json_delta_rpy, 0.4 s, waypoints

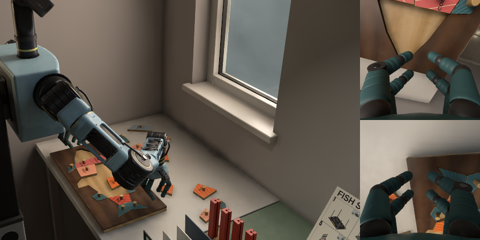R 406 -194 889, -1 0 -100, -100 7 1, 23, tips 19 -19 131, 19 20 131, -19 19 131, -19 -19 131. L 273 307 898, 0 0 -100, -96 -29 0, 23, tips 19 20 131, 19 -19 131, -19 -19 131, -19 19 131. Base. Camera -293 -1372 1872, 50 74 -44, 84 -55 3

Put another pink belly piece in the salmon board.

{"right": {"position": {"x": 99.6, "y": -89.5, "z": 0.3}, "rotation": {"roll": -0.3, "pitch": -0.3, "yaw": -35.7}, "thumb": {"thumb_x": 0.0, "thumb_y": -0.8, "thumb_z": 0.0}, "index": {"index_x": 0.0, "index_y": 0.7, "index_z": 0.1}, "middle": {"middle_x": 0.0, "middle_y": -1.3, "middle_z": -0.4}, "ring": {"ring_x": 0.0, "ring_y": 0.3, "ring_z": 0.2}}, "left": {"position": {"x": -0.1, "y": -0.2, "z": 0.2}, "rotation": {"roll": 0.2, "pitch": 0.1, "yaw": 0.3}, "index": {"index_x": 0.0, "index_y": -0.4, "index_z": 0.1}, "middle": {"middle_x": 0.0, "middle_y": 0.5, "middle_z": 0.0}, "ring": {"ring_x": 0.0, "ring_y": -0.5, "ring_z": 0.0}}, "base": {"forward": -0.3, "left": -0.2, "turn_left": 0.0}}
